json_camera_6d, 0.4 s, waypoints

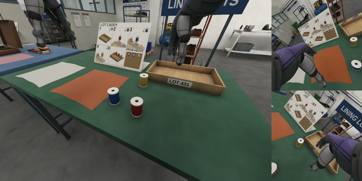R 121 -108 278, 0 79 61, 8 -61 79, 75, tips 15 3 125, 21 92 126, 4 93 125, -12 90 122. L -227 -153 267, 0 80 60, -8 60 -80, 96, tips 15 12 123, 21 -106 124, 4 -106 125, -13 -107 122. Base. Camera 268, 0 -80 -60
{"right": {"position": [0.121, -0.108, 0.278], "rotation": [-0.997, -0.048, 0.066, 0.081, -0.605, 0.792], "gripper": 0.075, "thumb": [0.015, 0.003, 0.125], "index": [0.021, 0.092, 0.126], "middle": [0.004, 0.093, 0.125], "ring": [-0.012, 0.090, 0.122]}, "left": {"position": [-0.227, -0.153, 0.267], "rotation": [0.997, 0.048, -0.064, -0.080, 0.601, -0.795], "gripper": 0.096, "thumb": [0.015, 0.012, 0.123], "index": [0.021, -0.106, 0.124], "middle": [0.004, -0.106, 0.125], "ring": [-0.013, -0.107, 0.122]}, "base": [0.000, 0.000, 0.000]}

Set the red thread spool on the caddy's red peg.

{"right": {"position": [0.047, -0.051, 0.263], "rotation": [-0.997, -0.048, 0.064, 0.080, -0.602, 0.795], "gripper": 0.064, "thumb": [0.015, 0.010, 0.125], "index": [0.021, 0.088, 0.126], "middle": [0.004, 0.088, 0.125], "ring": [-0.012, 0.087, 0.122]}, "left": {"position": [-0.227, -0.153, 0.267], "rotation": [0.997, 0.048, -0.064, -0.080, 0.601, -0.795], "gripper": 0.096, "thumb": [0.015, 0.012, 0.123], "index": [0.021, -0.106, 0.124], "middle": [0.004, -0.106, 0.125], "ring": [-0.013, -0.107, 0.122]}, "base": [0.000, 0.000, 0.000]}
